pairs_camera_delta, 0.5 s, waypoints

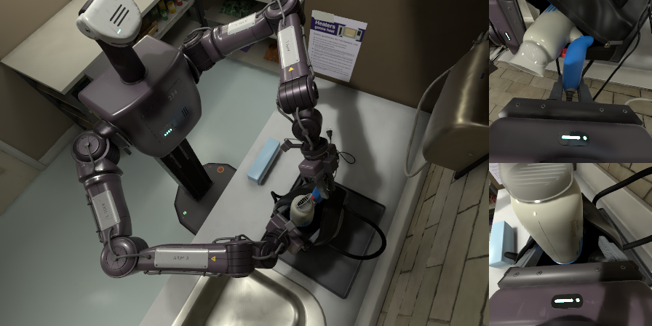R 184 173 838, 67 -31 68, 69 61 -40, 110. L 229 75 740, 38 81 46, 66 -58 48, 25. Base. Camera 1907, -12 -44 -89

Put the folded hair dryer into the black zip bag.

R: position x=+0 y=+0 z=+0 grip=+1 | L: position x=+13 y=+37 z=+57 rotation rx=+6.8 ry=+6.0 rz=+4.3 grip=-14 | base forward=+0 left=+0 turn_left=+0.0
